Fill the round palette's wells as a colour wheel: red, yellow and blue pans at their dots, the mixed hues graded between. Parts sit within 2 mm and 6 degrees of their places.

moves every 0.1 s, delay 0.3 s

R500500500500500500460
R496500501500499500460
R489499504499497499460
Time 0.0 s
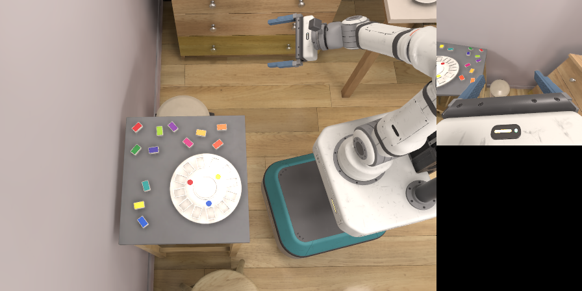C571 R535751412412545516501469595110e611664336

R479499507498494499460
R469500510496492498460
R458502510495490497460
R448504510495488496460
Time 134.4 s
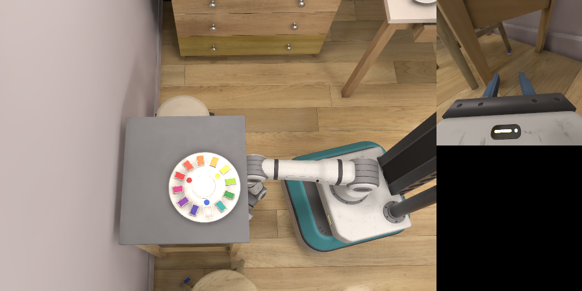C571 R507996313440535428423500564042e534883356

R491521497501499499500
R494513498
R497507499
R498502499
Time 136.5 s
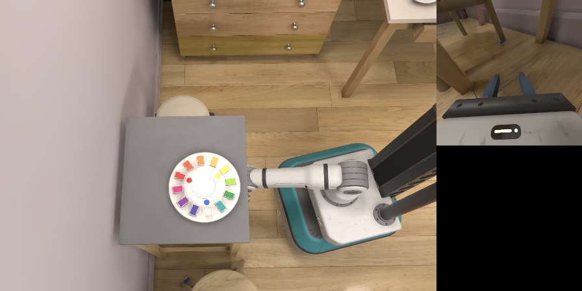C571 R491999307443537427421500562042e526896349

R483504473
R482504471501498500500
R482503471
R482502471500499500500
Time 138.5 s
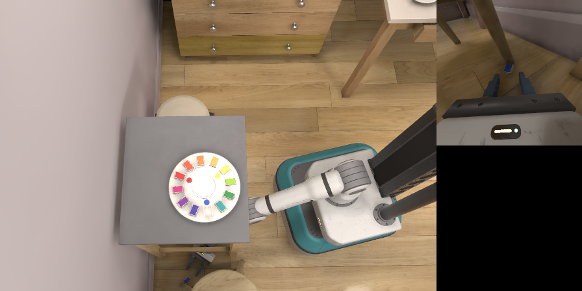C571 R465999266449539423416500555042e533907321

hold
R499500499
R498501497
R497501495
R497501494
R497501495
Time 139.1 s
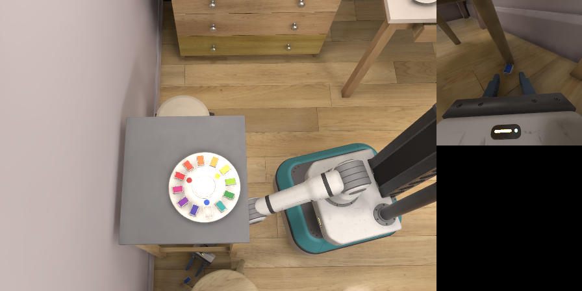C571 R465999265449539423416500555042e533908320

R497501495
R497501495
R497501494
R497501494
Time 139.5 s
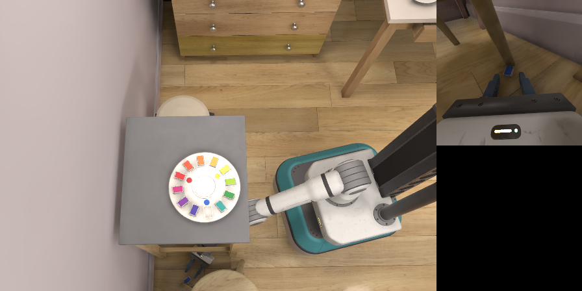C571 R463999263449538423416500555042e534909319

R497500494
R497501495
R497501495
R497501495
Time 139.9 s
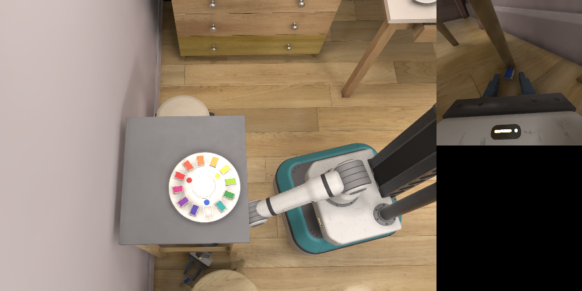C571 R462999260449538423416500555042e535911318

R497500495500501500500
R497500495
R497501495
R497501495
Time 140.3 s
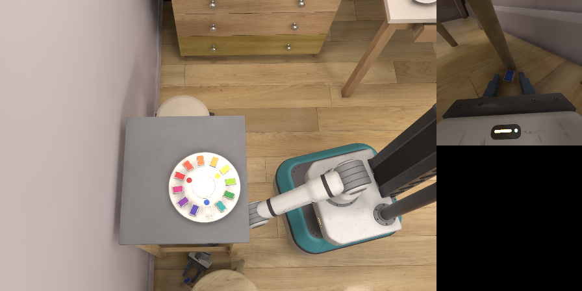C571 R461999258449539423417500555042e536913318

R497501496
R498500497
R499500498
hold
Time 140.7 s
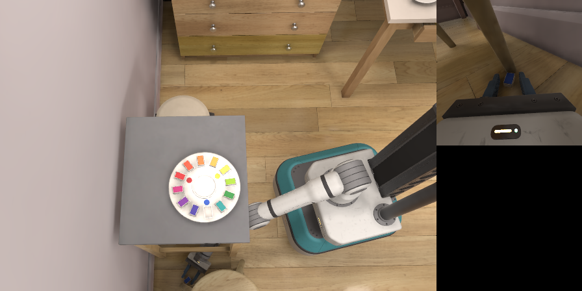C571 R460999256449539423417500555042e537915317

hold
hold
R500500500500500500495
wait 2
R500499500500500500495
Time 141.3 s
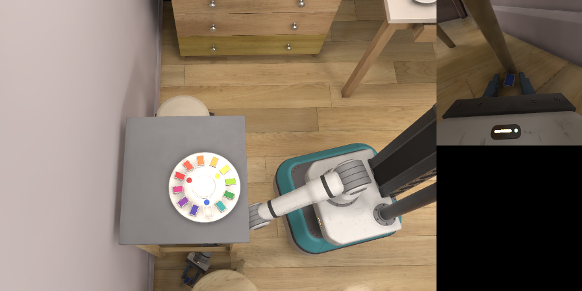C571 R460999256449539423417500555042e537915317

hold
R500499500500500500495
hold
R500500500500500500495
